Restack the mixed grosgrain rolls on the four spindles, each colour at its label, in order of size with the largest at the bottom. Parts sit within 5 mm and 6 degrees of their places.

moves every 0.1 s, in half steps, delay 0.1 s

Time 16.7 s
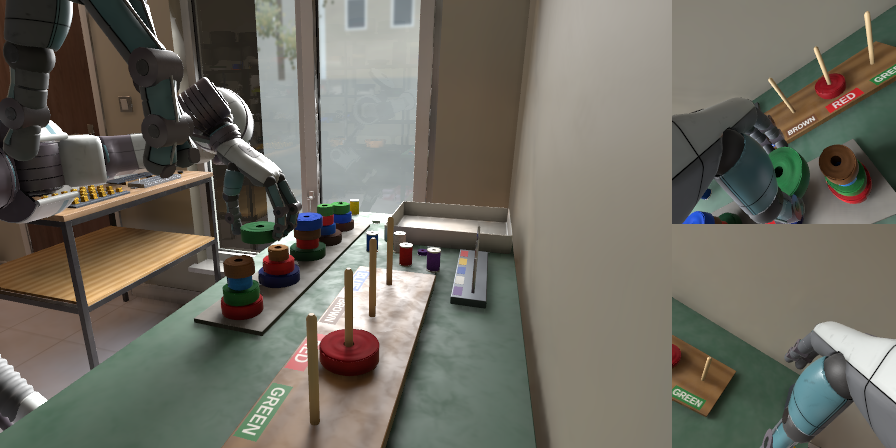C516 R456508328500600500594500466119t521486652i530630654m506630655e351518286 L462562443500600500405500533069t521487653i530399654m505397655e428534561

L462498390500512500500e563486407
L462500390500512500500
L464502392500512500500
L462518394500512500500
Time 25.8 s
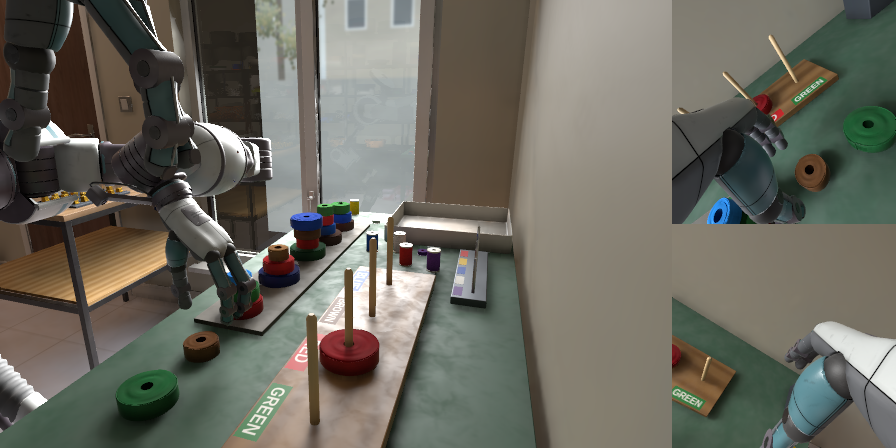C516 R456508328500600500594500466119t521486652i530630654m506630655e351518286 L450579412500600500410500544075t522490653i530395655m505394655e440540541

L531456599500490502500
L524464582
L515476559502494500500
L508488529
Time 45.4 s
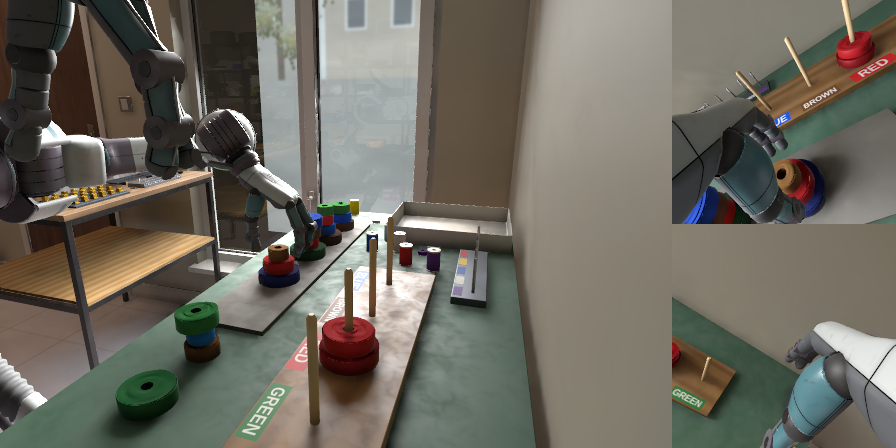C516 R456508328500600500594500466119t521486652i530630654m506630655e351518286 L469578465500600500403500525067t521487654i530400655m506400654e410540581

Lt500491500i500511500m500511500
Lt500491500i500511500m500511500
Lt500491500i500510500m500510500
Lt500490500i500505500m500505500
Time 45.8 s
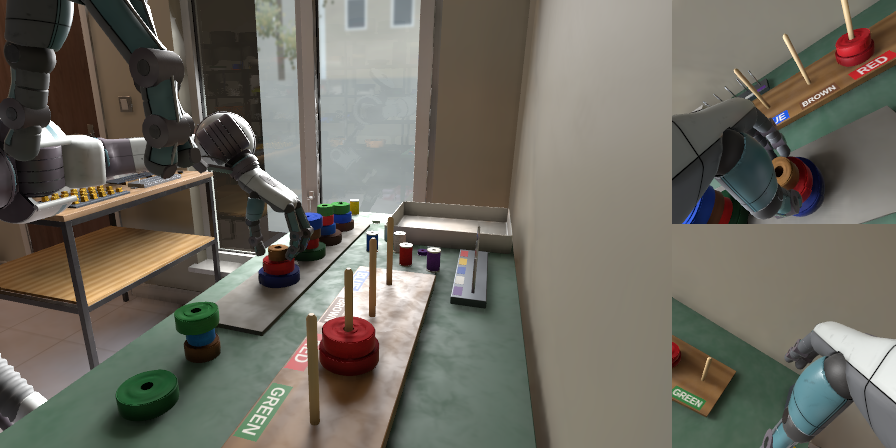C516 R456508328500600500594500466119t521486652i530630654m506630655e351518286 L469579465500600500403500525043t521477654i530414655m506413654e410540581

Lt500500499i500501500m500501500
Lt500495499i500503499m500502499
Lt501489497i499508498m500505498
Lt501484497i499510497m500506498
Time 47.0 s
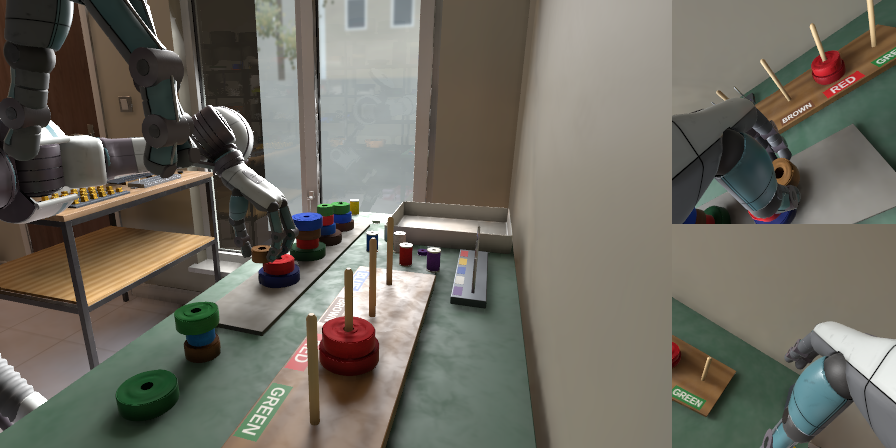C516 R456508328500600500594500466119t521486652i530630654m506630655e351518286 L461578443500600500406500533037t521474653i530418655m506416654e422539568

L468558421500510500500t501486498i500507498
L474554439500508500500t501487497
L483548460t501488498i499506499
L491540475
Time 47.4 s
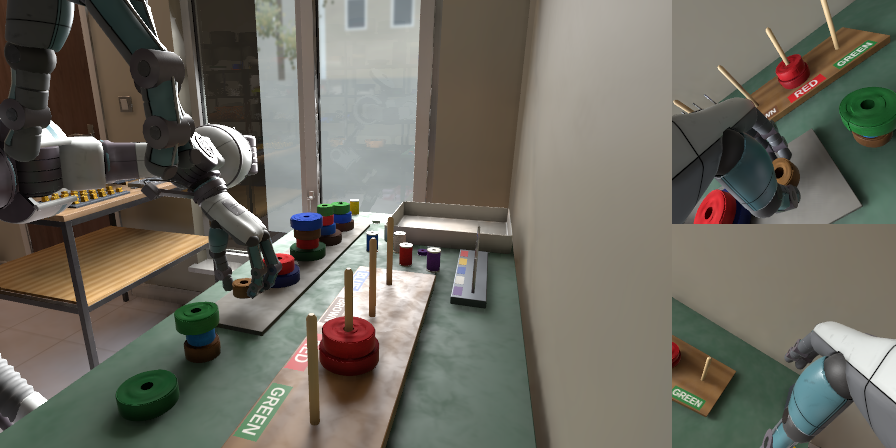C516 R456508328500600500594500466119t521486652i530630654m506630655e351518286 L456588433500600501407500537037t521474653i530418654m506415654e430545558

L497526488498502500500
L497516494
L498508498
hold
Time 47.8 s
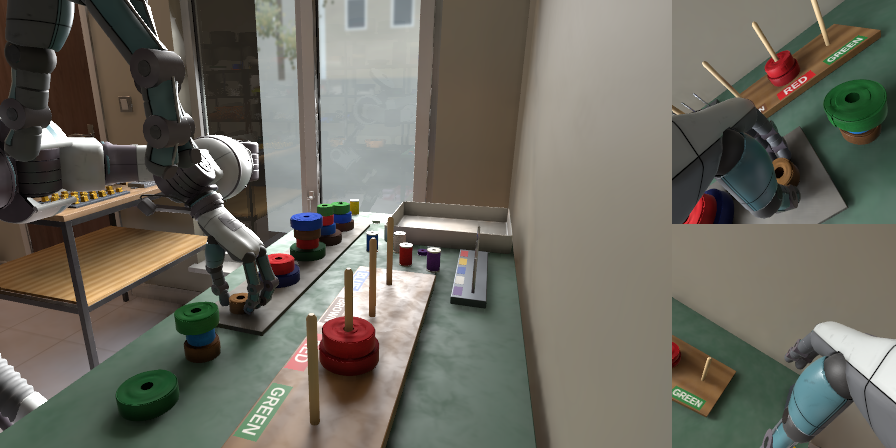C516 R456508328500600500594500466119t521486652i530630654m506630655e351518286 L456592431500600500408500538037t522474653i530417655m506415654e431547557

L500502500i500507498
hold
hold
Lt500494499i500503499m500502499
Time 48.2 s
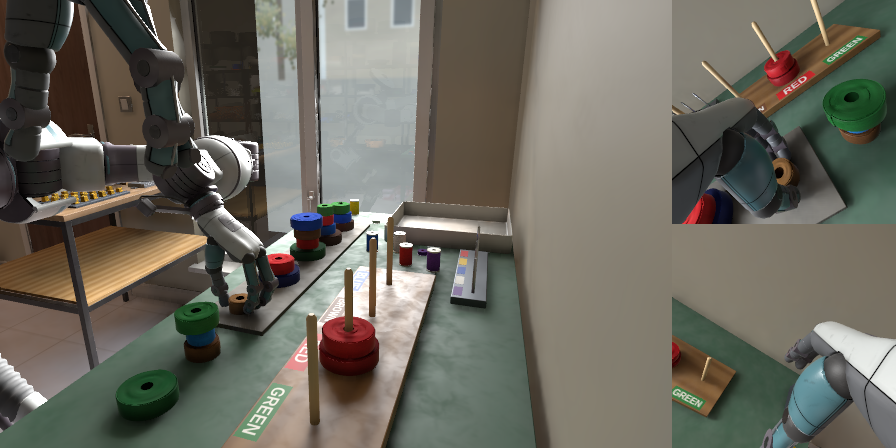C516 R456508328500600500594500466119t521486652i530630654m506630655e351518286 L456591431500600500408500538039t521475653i530417655m506415655e431547557

L500500500t500499500i500500501m500500501
Lt500501500i500499500m500499500
Lm500499500
L500500500t500501500i500499500
L500496500t500501500i500498500m500499500
L500478502t500505500i500494500m500494500e500482502
L503456510500498500500t500507500i500489500m500490500
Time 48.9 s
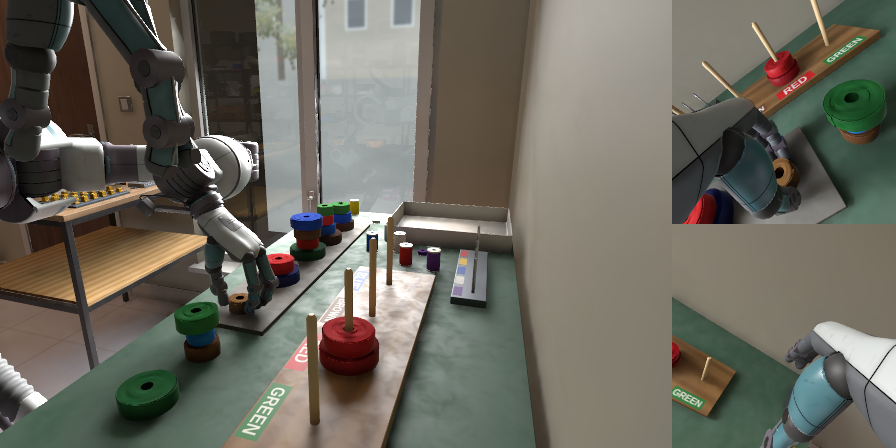C516 R456508328500600500594500466119t521486652i530630654m506630655e351518286 L456590431500600500408500538044t521477653i530414655m506412655e431546557

L512442533500496500500t500509500i500487500m500488500
L521442558500494500500t500510500i500487500m500489500
L533454587500490500500t500510500i500488500m500489500
L539468602500488500500t500511500i500489500m500489500e435480577
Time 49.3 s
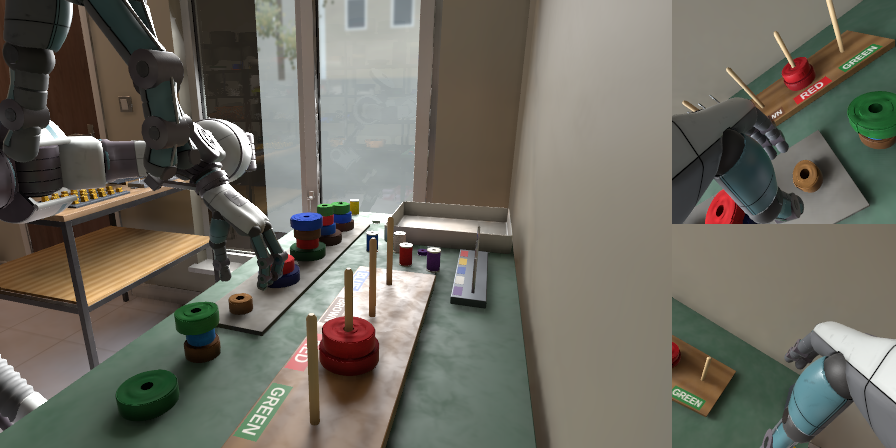C516 R456508328500600500594500466119t521486652i530630654m506630655e351518286 L460579441500600500406500535071t521489653i530398655m506398655e425541565

L542480610500488500500t500511500i500489500m500489500
L540484608500488500500t500511500i500489500m500489500
L533492588500490500500
L524498565500492500500t500503500
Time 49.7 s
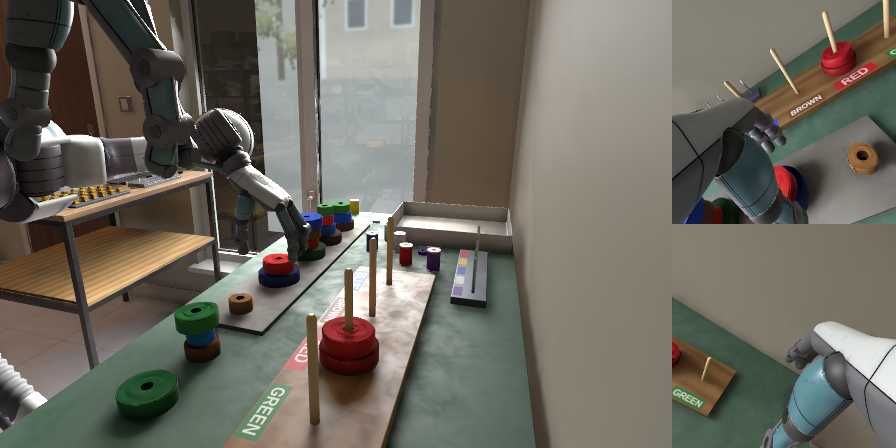C516 R456508328500600500594500466119t521486652i530630654m506630655e351518286 L468576462500600499404500527097t521502653i530384655m506384655e411539580

L512502533t500499500
L505502511502498500500
hold
hold
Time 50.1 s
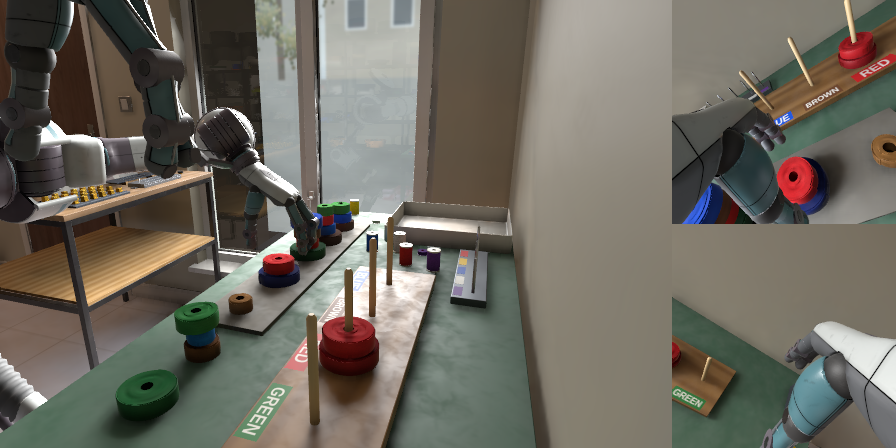C516 R456508328500600500594500466119t521486652i530630654m506630655e351518286 L469576466500600500403500525097t521501653i530383655m506383655e408539582

hold
L499516496t500497500i500502500m500503500
L499532492t500494500i500506500m500507500
L499544492t500491500i500509500m500510500
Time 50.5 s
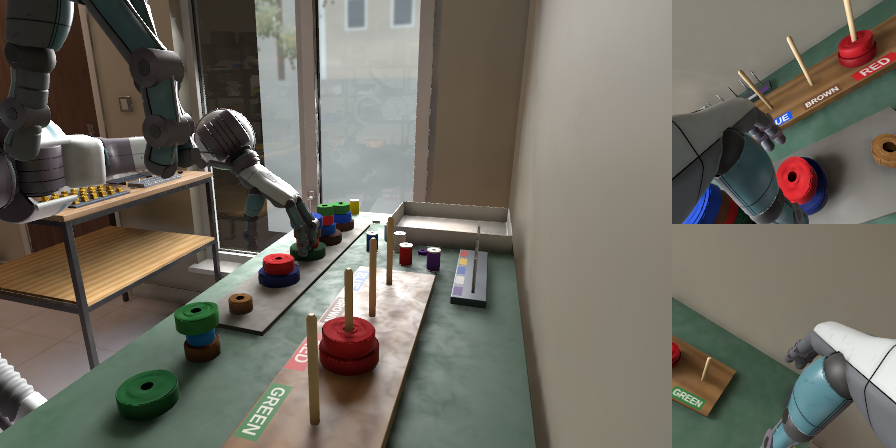C516 R456508328500600500594500466119t521486652i530630654m506630655e351518286 L469580465500600500403500525089t521497653i530387655m506388655e409540582

L499540494t500490500i500510500m500511500
L500526498t500489500i500511500m500511500e498500502
L500514500t500490500i500511500m500511500
Lt500490500i500510500m500505500
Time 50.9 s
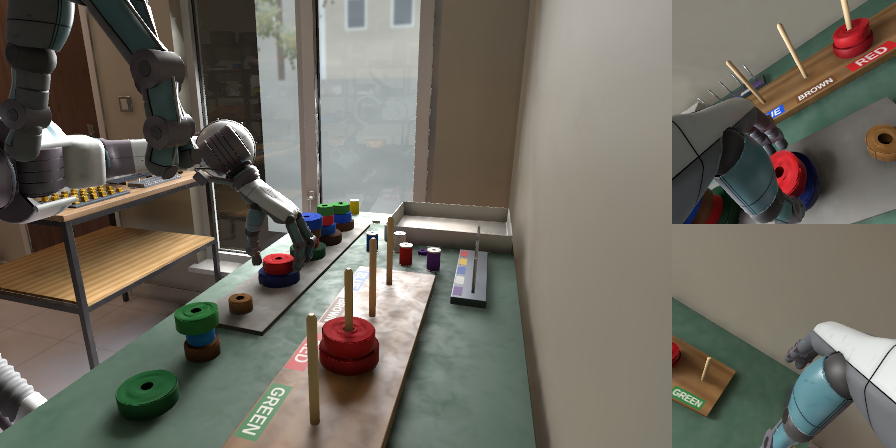C516 R456508328500600500594500466119t521486652i530630654m506630655e351518286 L469585465500600500403500525066t521486653i530399655m506400655e409541582

Lt500498500i500504500m500505500
Lt500502500m500501500
L500500498t500495499i500504499m500504499
L500490498t501487499i500509499m500505499
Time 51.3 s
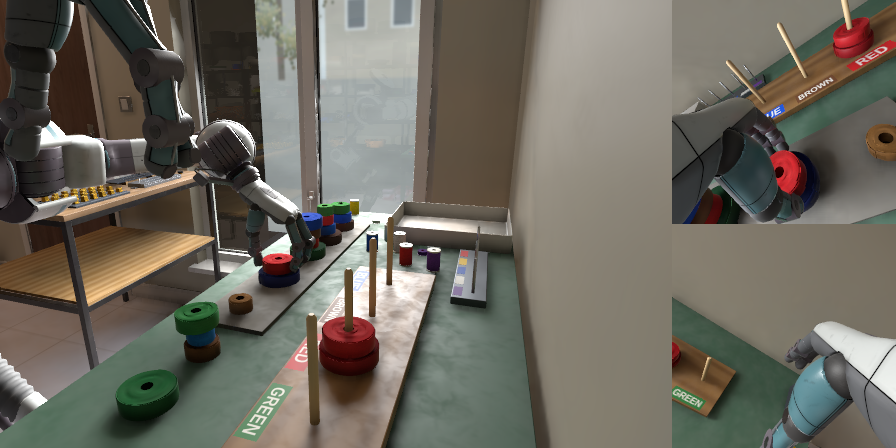C516 R456508328500600500594500466119t521486652i530630654m506630655e351518286 L469585465500600500403500525062t521485653i530404655m506403655e409541582

L503478494t501482498i500511498m500506498
L511458478
L521444457500502500500t501481498i499512499m500508499
L532440431500506500500
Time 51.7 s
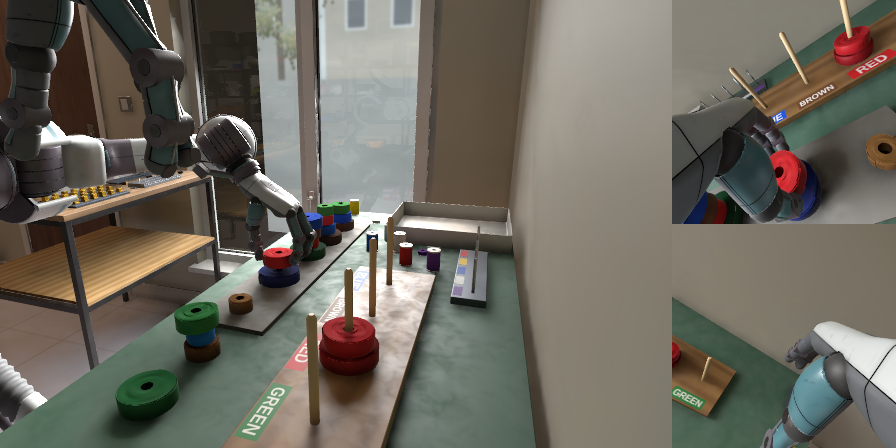C516 R456508328500600500594500466119t521486652i530630654m506630655e351518286 L471578461500600500403500525058t521483653i530405654m506404654e413540578

L540448414500508500500
L544454406500508500500t501482498i500511498e576482416
L544456406500506500500
L542456406500506500500t501484498i500509498m501506498
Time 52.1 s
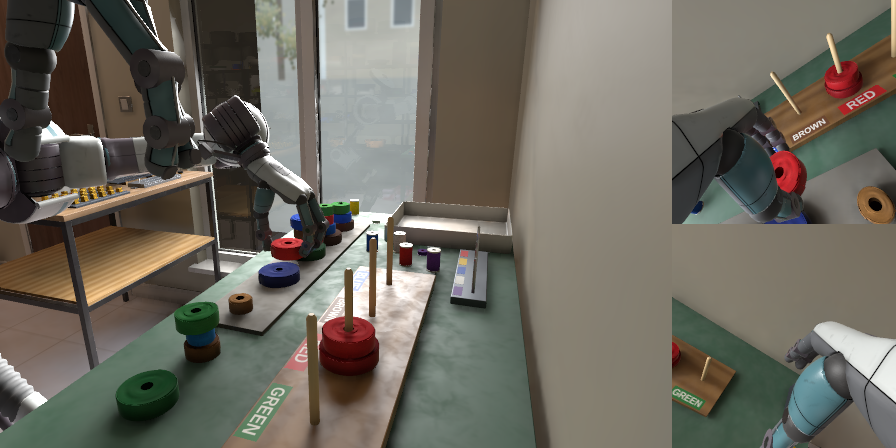C516 R456508328500600500594500466119t521486652i530630654m506630655e351517286 L479568443499600500405499530058t521484653i530406655m506404655e428537562

L542456406500506498500t500485499
L544456406500506498500m500506499
L545456408500506498500t500483498e549478411
L544456406500508498500e543472412
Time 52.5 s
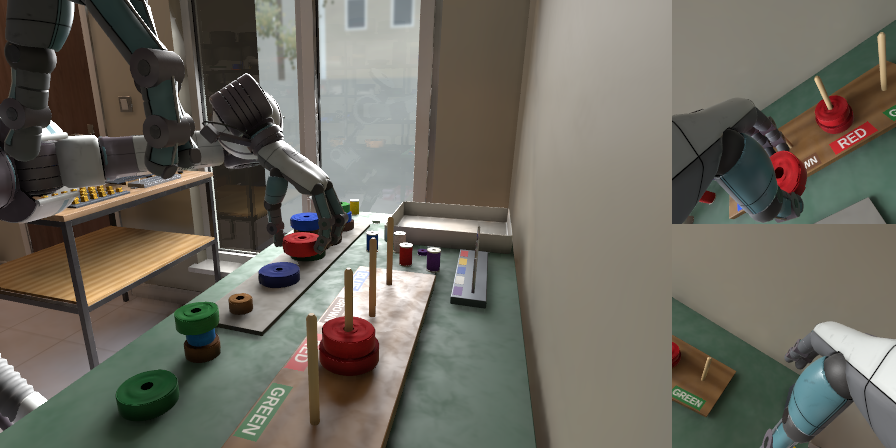C516 R456508328500600500594500466119t521486652i530630654m506630655e351518286 L488559424499600500406499534059t521484653i530406654m506404655e439534543

L542456406500508498500
L542456406500508498500
L544462406498506498500
L546474403498506498500e526480406
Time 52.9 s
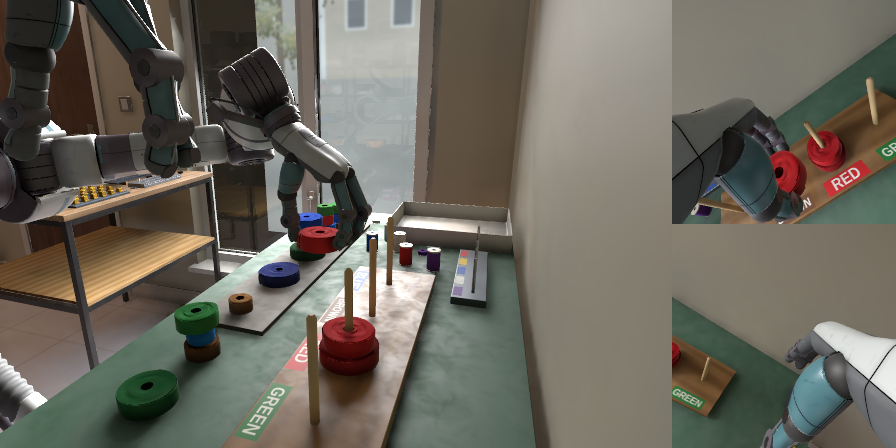C516 R456508328500600500594500466119t521486652i530630654m506630655e351518286 L496551405499600500408499539058t521483653i530406654m505404655e446529523

L546488405498506498500t501485498
L536500421500506498500
L527506444
L515506472
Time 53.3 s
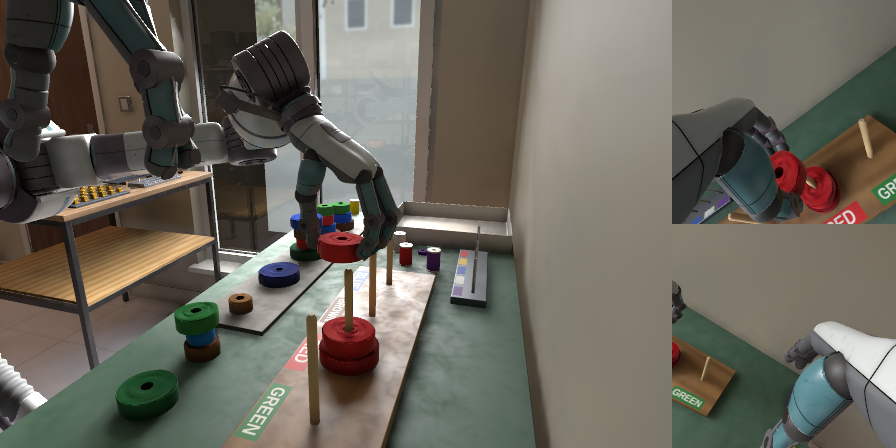C516 R456508327500600500594500466119t521486652i530630654m506630655e351518286 L503550389499600501410499543058t521484653i530406654m505404655e450527507

hold
Lt501484498
hold
hold
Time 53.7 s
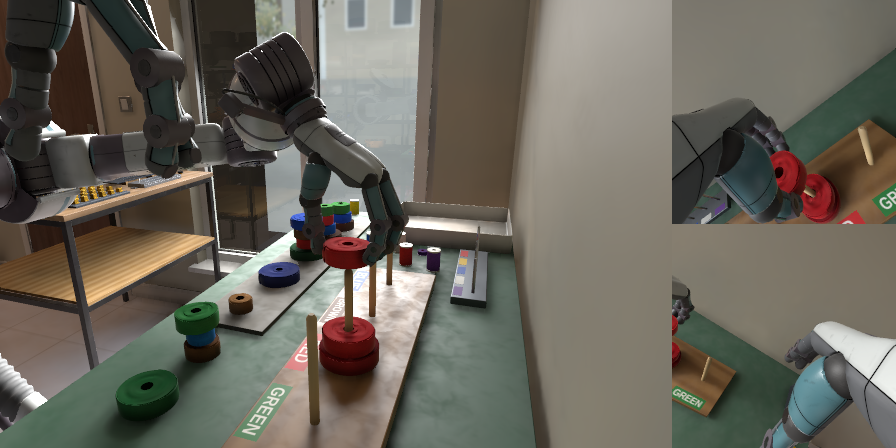C516 R456508328500600500594500466119t521486652i530630654m506630655e351518286 L504550388500600500410500543058t521484653i530406654m505404655e450527506

L500508500
L500516502
L500524502
L502530502
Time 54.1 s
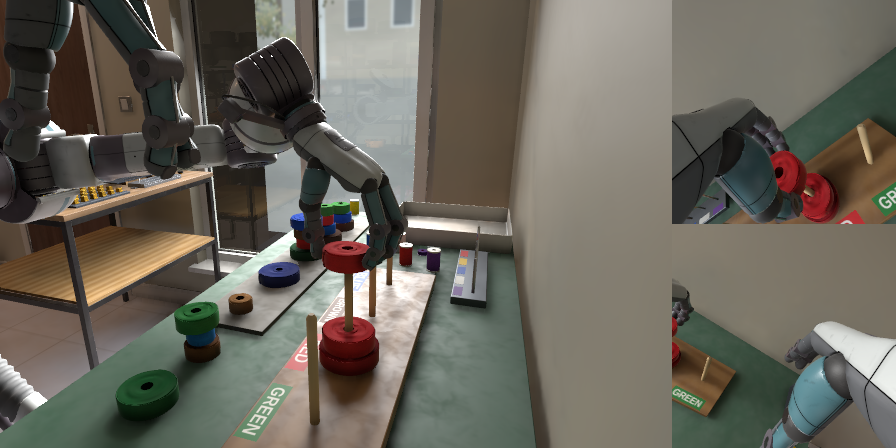C516 R456508328500600500594500466119t521486652i530630654m506630655e351518286 L504553388500600500410500543058t521484653i530406654m505404655e450529507

L500540500
L500552500e499522510
L500572500e500530512
L500584500e499538510
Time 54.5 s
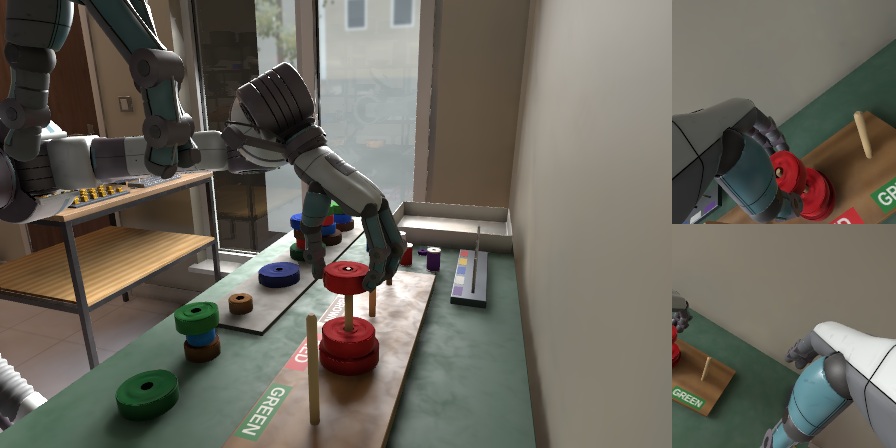C516 R456508328500600500594500466119t521486652i530630654m506630655e351518286 L504563388500600500410500543058t521484653i530406654m505404655e450533508

L500578500e499538510
L500554498e499526506
L500532500e499516506
L498518500
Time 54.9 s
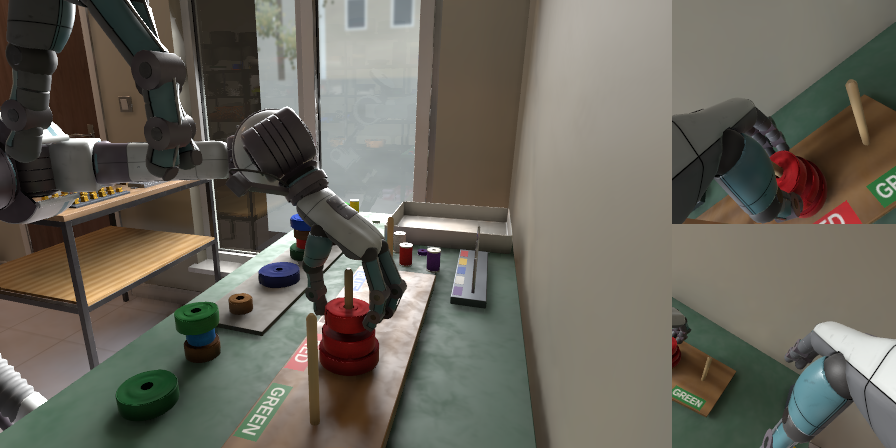C516 R456508328500600500594500466119t521486652i530630654m506630655e351518286 L504575388500600500410500543058t521484653i530406654m505404655e450539509

L498510500
hold
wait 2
L502500500t500492499i500505499m500504499
Lt500499500i500501500m500501500
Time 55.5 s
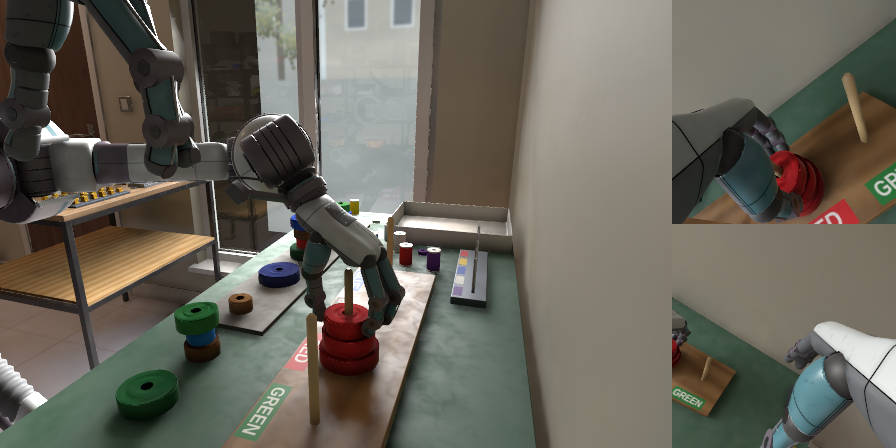C516 R456508328500600500594500466119t521486652i530630654m506630655e351518286 L504576388500600500410500543058t521484653i530406654m505404655e450540510

Lt500501500i500499500m500499500
L500498500
Li500499500m500498500
L500494500t500501500i500498500m500498500
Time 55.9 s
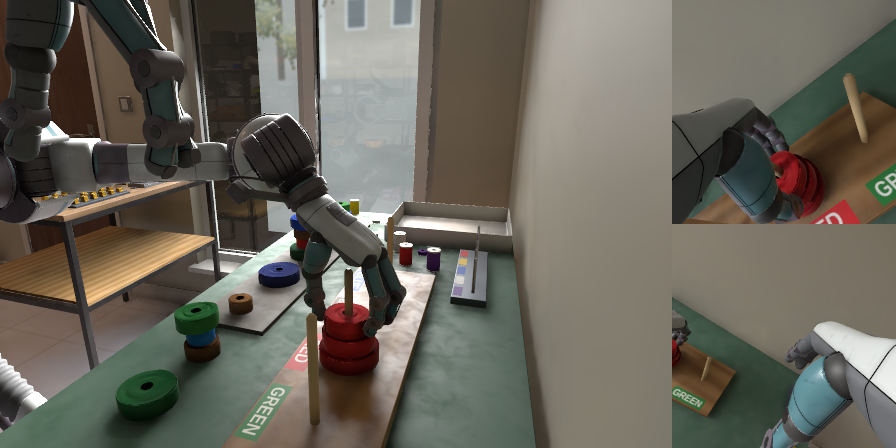C516 R456508328500600500594500466119t521486652i530630654m506630655e351518286 L504576388500600500410500543062t521486653i530404654m505402655e450540509

L498478502t500504500i500494500m500494500
L497456506t500508500i500489500m500491500
L494424515498500500500t500509500i500488500m500490500
L489404526496498501500t500510500i500489500m500490500e496456517
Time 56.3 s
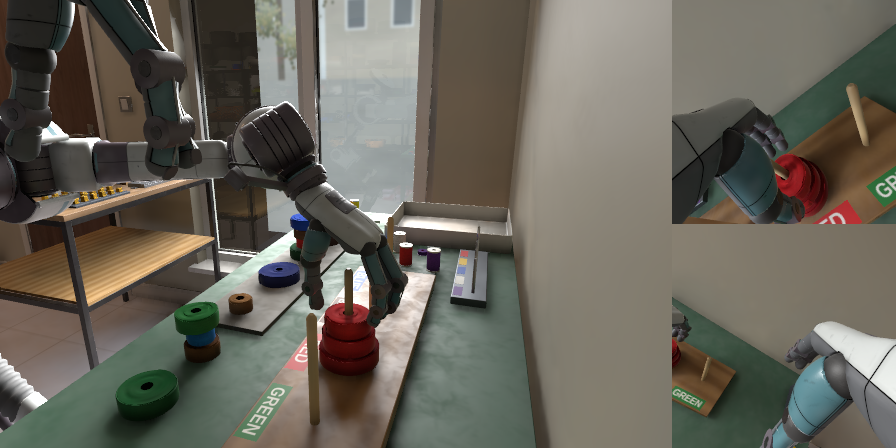C516 R456508328500600500594500466119t521486652i530630654m506630655e351518286 L504568389500600500410500543079t521493653i530394655m505394655e450537510

L485400538496498501500t500510500i500490500m500490500e492452531
L478416551494496503500t500510500i499489500m500489500e488462546
L471452572493496505500t500510500i499489500m501489500
L465488591491494505500t500510500i500490500m501489500
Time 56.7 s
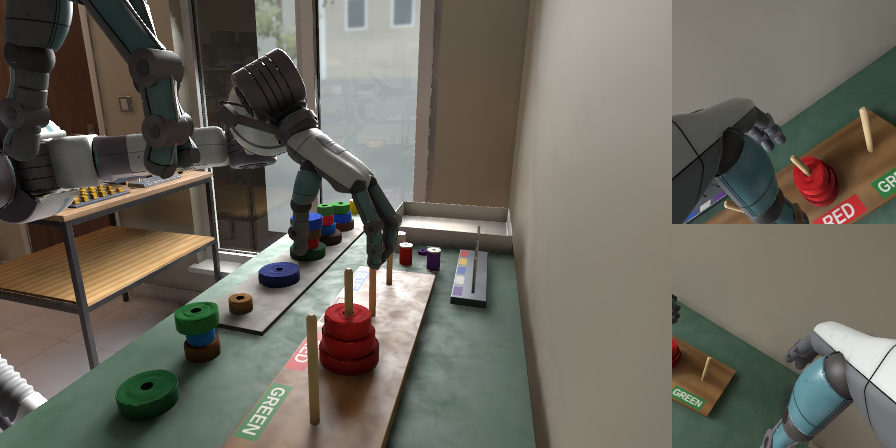C516 R456508327500600500594500466119t521486652i530630654m506630655e351518286 L499551401499600495408501540109t521507653i530378655m506378655e448530520

L459514604489494505500t501506500i500494500
L455524607489494505500
L455530607489494505500e447526620
L455536605491492505500t500499500e440522616
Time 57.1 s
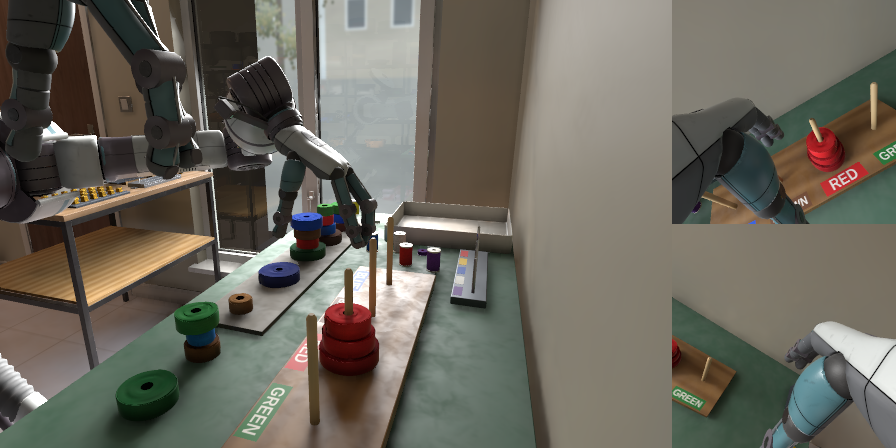C516 R456508328500600500594500466119t521486652i530630654m506630655e351518286 L491555419497599487407502536118t522511653i530373655m506373655e439535543

L458544600491492505500e434524613
L460550598491494505500e429526606
L460556598489494507500e419524607
L458556598489494507500
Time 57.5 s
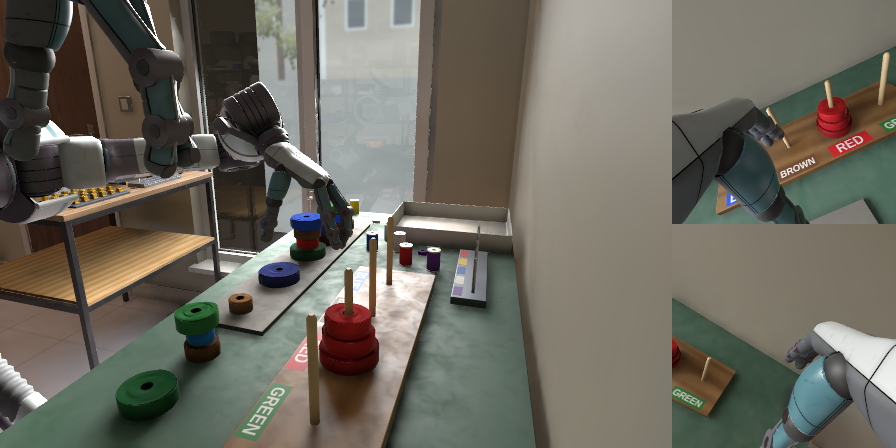C516 R456508328500600500594500466119t521486652i530630654m506630655e351518286 L483564439495598480405502532117t522511653i530373655m506373655e425540565

L460554596489494505500
L460554596491494505500
L460554596491494505500
L461552592491494505500
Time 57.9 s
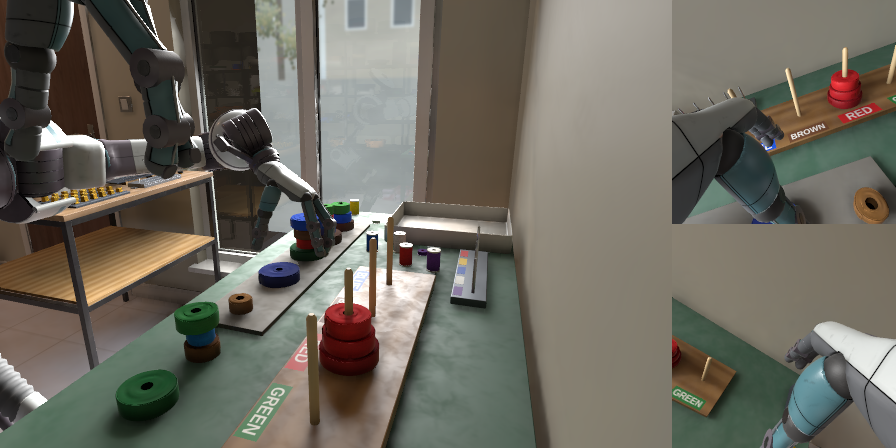C516 R456508328500600500594500466119t521486652i530630654m506630655e351518286 L475575458493596473404501527117t522511653i530373655m506373655e406542584

L467542575492496503500
L477530553494496503500
L489516528496498502500
L497506510
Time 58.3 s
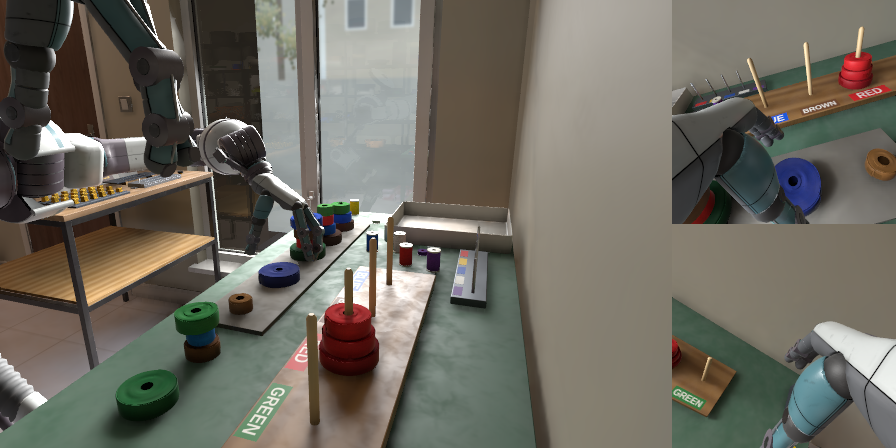C516 R456508328500600500594500466119t521486652i530630654m506630655e351518286 L470582470492595468403500525117t521511653i530373655m506373655e392541594

hold
L500500500
hold
L499510494t500494501i500502500m500502500
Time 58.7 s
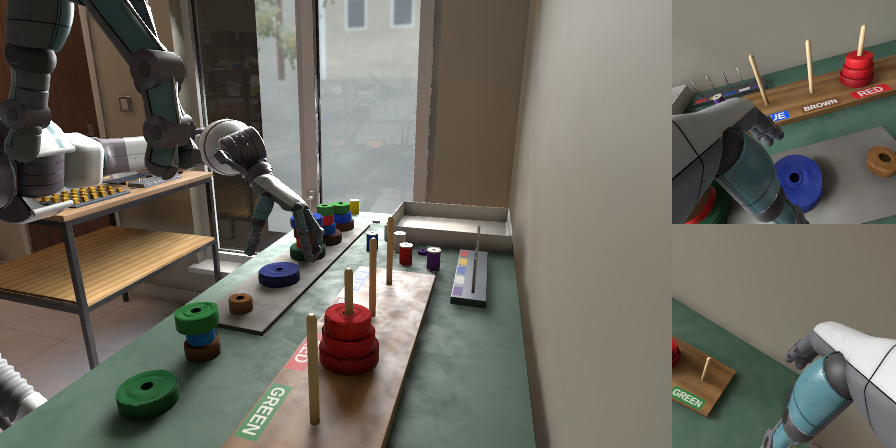C516 R456508328500600500594500466119t521486652i530630654m506630655e351518286 L470582470492594468403500525117t521511653i530373655m506373655e392541594

L498524484t500490501i500505500m500506500
L497538478t500488501i500508500m500509500
L498540482t500489500i500509500m500511500
L499534490t500490500i500510500m500511500
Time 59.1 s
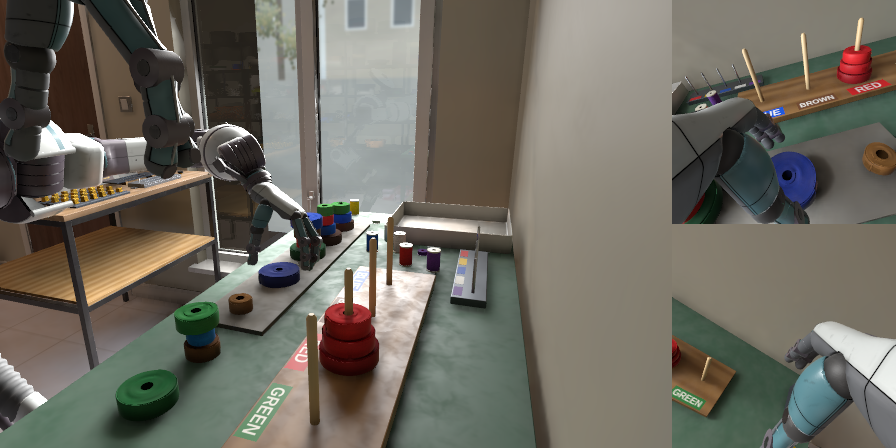C516 R456508328500600500594500466119t521486652i530630654m506630655e351518286 L470588466492594468403500525095t522498654i530383655m506382655e394542593

L499520496t500491500i500510500m500511500
L500510498t500502500i500510500m500510500
Lt500498500i500499500m500499499
L500502500t500489500i500501500m500499499
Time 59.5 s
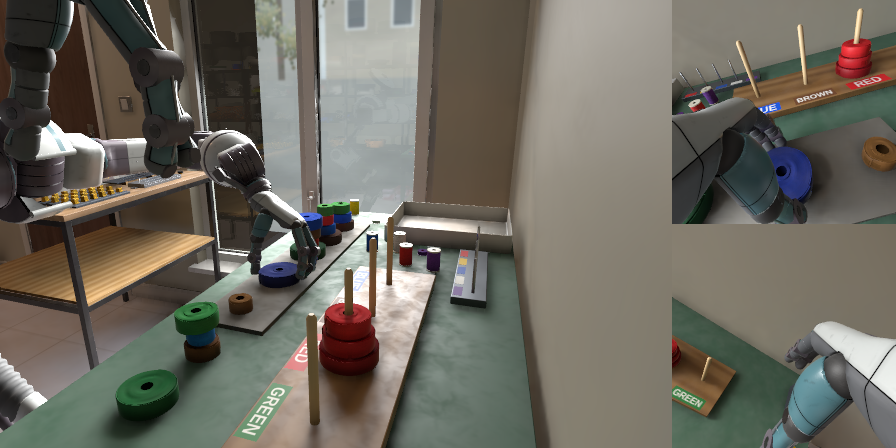C516 R456508328500600500594500466119t521486652i530630654m506630655e351518286 L470590466492595468403500525084t522495654i530392655m506391655e394543592

Lt500480500i500504501m500500499
L502494500t500483500i500507501m500503500
L504484499t500484499i500512500m500508500
L516464496m500509500
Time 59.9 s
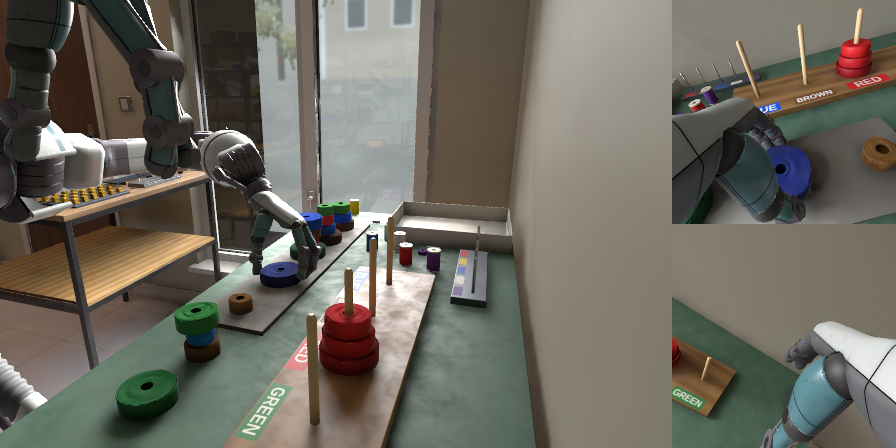C516 R456508328500600500594500466119t521486652i530630654m506630655e351518286 L470589466492594468403500525081t522489654i530389655m506388654e394543592

L531438494e526490483
L553420487m500507500e541490475
L572416483e556492463
L582424481e563498456
